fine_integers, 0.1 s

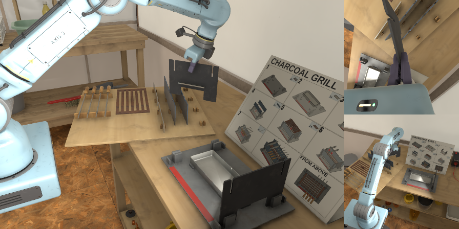R 665 36 211, -18 29 -94, 79 61 3, 2. Base. Camera 209 -739 510, 39 79 -47, 90 -44 1
66475,3640,21138,-12424,-25463,-2567,250,0,0,0

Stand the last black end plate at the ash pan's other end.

64853,42,21334,-10329,-26179,-2204,0,-7,0,2
